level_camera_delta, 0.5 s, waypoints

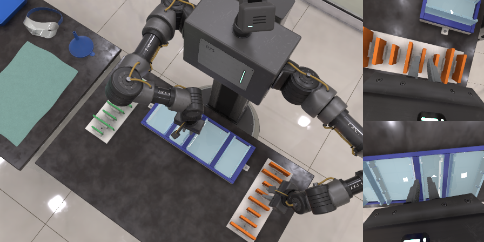R 39 1378 432, -2 100 -4, -90 0 44, 20. L 349 1388 178, -37 90 24, 56 0 83, 20. Base. Camera 1454, 1 95 32, 100 -1 0

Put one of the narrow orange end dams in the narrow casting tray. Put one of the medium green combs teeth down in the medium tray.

R352498522481434503500 L499500500500500500500 B500500500
